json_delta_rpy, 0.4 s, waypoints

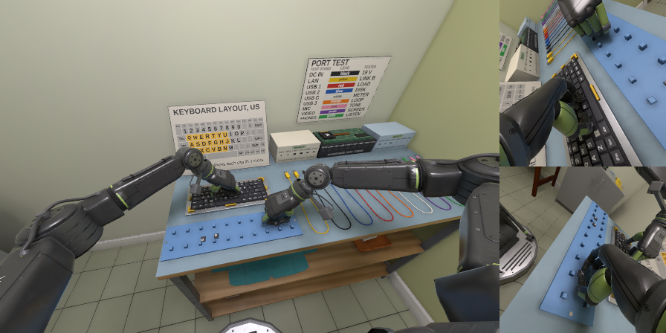R 391 -167 5, 1 0 -100, 6 100 0, 4, tips 18 33 106, 18 59 109, 7 44 65, -10 40 58, -21 40 53. L 535 -10 10, 8 8 -99, 1 100 8, 15, tips 17 -26 106, 17 -68 108, 6 -44 74, -10 -40 66, -21 -39 59. Base. Camera 106 -18 515, 75 -16 -64, -20 -98 0

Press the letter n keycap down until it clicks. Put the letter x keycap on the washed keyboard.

{"right": {"position": {"x": 0.1, "y": 1.0, "z": 14.0}, "rotation": {"roll": 0.1, "pitch": 0.0, "yaw": 0.0}, "grip": 0.00, "thumb": {"thumb_x": 0.2, "thumb_y": 6.0, "thumb_z": -3.3}, "index": {"index_x": 1.2, "index_y": -6.9, "index_z": -3.4}, "middle": {"middle_x": 0.0, "middle_y": 1.0, "middle_z": -2.7}, "ring": {"ring_x": -0.1, "ring_y": 0.4, "ring_z": -0.7}, "little": {"little_x": 0.2, "little_y": 1.1, "little_z": -1.3}}, "left": {"position": {"x": -0.3, "y": 1.0, "z": -13.8}, "rotation": {"roll": 0.1, "pitch": 0.2, "yaw": 0.0}, "grip": 0.16, "thumb": {"thumb_x": 0.4, "thumb_y": 0.5, "thumb_z": 0.5}, "index": {"index_x": -0.1, "index_y": -0.1, "index_z": 0.4}, "middle": {"middle_x": 0.0, "middle_y": 0.0, "middle_z": 0.1}, "ring": {"ring_x": 0.0, "ring_y": -0.4, "ring_z": 0.4}, "little": {"little_x": -0.3, "little_y": 0.0, "little_z": -0.6}}, "base": {"forward": -0.1, "left": -0.2, "turn_left": 0.0}}
